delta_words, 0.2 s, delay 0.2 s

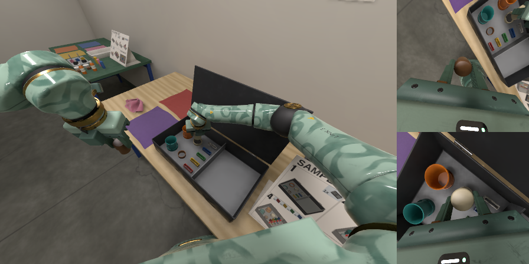R -4 525 463, -3 94 34, 100 -1 10, 46. L -228 310 234, 0 98 18, 100 0 -1, 37. Base. Head -12 48. Camera 612, 0 74 67, 100 0 0

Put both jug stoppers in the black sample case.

R down 15 tipaway 0 close 6 L right 0 close 6
